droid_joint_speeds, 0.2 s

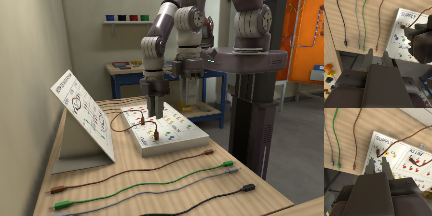R joints -46 74 -9 65 1 49 15, 439 200 959, 0 1 -100, 51 -86 -1, 24. L joints 20 37 -6 131 1 18 -20, 365 302 1032, 0 -1 -100, 2 -100 1, 30. Torso joints 834. Base. Camera 635 876 1210, -29 -90 -31, -95 32 -3

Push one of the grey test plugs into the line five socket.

[0.06, -0.63, 0.09, 0.65, 0.00, -0.13, -0.10, 0.75, 0.00, 0.00, 0.00, 0.00, 0.00, 0.00, 0.00, 0.68, 0.000, 0.000, 0.000, 0.00]
